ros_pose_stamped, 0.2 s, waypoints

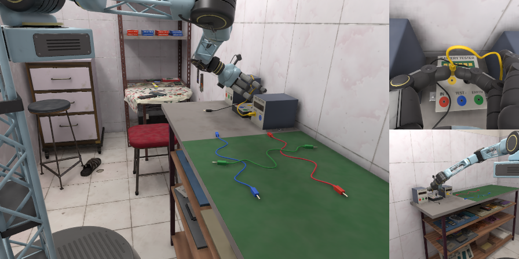R 871 -128 956, 73 -41 -54, -48 -88 2, 5, tips 0 -18 158, 30 90 178, 0 11 160, -30 113 166. Camera -100 -922 1242, 58 72 -37, 78 -62 2
pose: {position: {x: 0.8712, y: -0.1278, z: 0.9560}, orientation: {x: 0.853, y: -0.211, z: 0.461, w: 0.126}}
gripper: {position: 0.0052}
thumb: {thumb_x: 0.0000, thumb_y: -0.0177, thumb_z: 0.1577}
index: {index_x: 0.0303, index_y: 0.0904, index_z: 0.1782}
middle: {middle_x: 0.0000, middle_y: 0.0107, middle_z: 0.1600}
ring: {ring_x: -0.0303, ring_y: 0.1133, ring_z: 0.1657}

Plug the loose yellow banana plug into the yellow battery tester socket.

pose: {position: {x: 0.8712, y: -0.1279, z: 0.9542}, orientation: {x: 0.853, y: -0.211, z: 0.461, w: 0.126}}
gripper: {position: 0.0000}
thumb: {thumb_x: 0.0000, thumb_y: -0.0110, thumb_z: 0.1541}
index: {index_x: 0.0303, index_y: 0.0903, index_z: 0.1782}
middle: {middle_x: 0.0000, middle_y: 0.0002, middle_z: 0.1542}
ring: {ring_x: -0.0303, ring_y: 0.1128, ring_z: 0.1661}
